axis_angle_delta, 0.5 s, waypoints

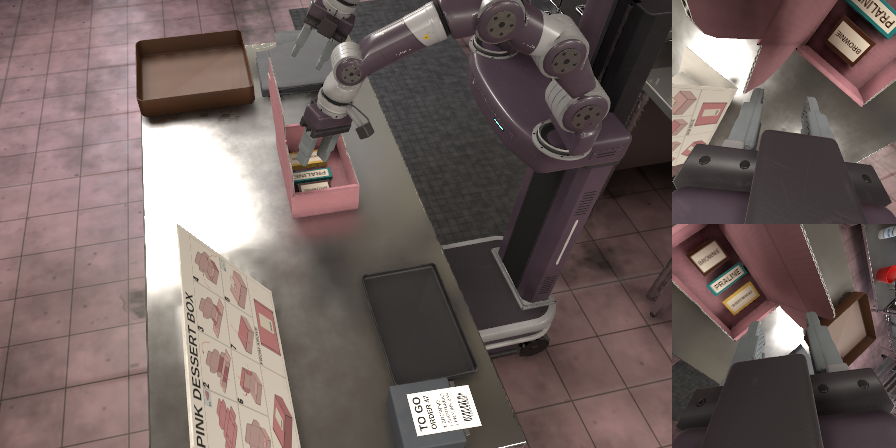R 581 -54 329, 48 -5 -88, 82 -33 47, 48. L 613 143 221, 33 2 -94, -87 -39 -31, 44. Base. Camera 790 1062 1086, -16 -63 -76, -97 23 1

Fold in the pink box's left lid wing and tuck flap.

right position: 4.8 2.2 1.4; rotation: -0.42 -0.16 0.89 18.6
left position: 5.1 0.7 1.9; rotation: 0.28 -0.12 -0.95 24.5
base: 0.0 0.0 0.0
